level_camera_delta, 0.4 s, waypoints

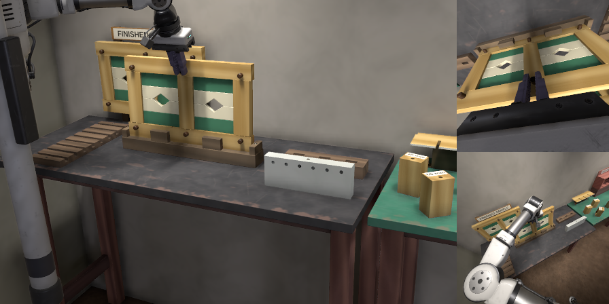R -149 369 1559, 15 94 30, -90 0 44, 11. Base. Camera 630, -2 37 93, 100 4 0

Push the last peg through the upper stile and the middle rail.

R505500512503500498489 B500500500
